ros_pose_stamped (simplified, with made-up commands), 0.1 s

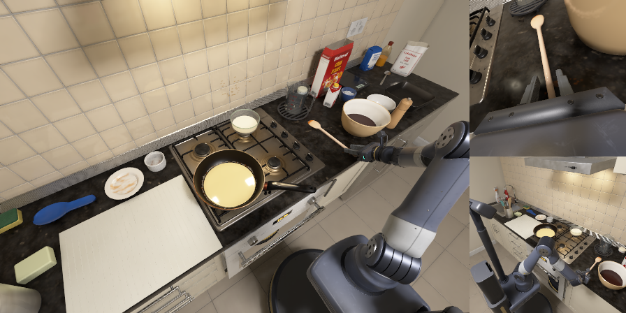R 470 -321 18, 82 7 -56, 8 -100 -1, 36. Base. Camera 137 483 792, 56 -29 -78, -47 -88 -1
pose: {position: {x: 0.4699, y: -0.3212, z: 0.0182}, orientation: {x: -0.883, y: -0.032, z: -0.467, w: 0.020}}
gripper: {position: 0.0357}
base: {forward: 0.0000, left: 0.0000, turn_left: 0.000}

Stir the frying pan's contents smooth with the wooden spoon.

pose: {position: {x: 0.4625, y: -0.3198, z: 0.0377}, orientation: {x: -0.883, y: -0.032, z: -0.467, w: 0.020}}
base: {forward: 0.0000, left: -0.0001, turn_left: 0.000}
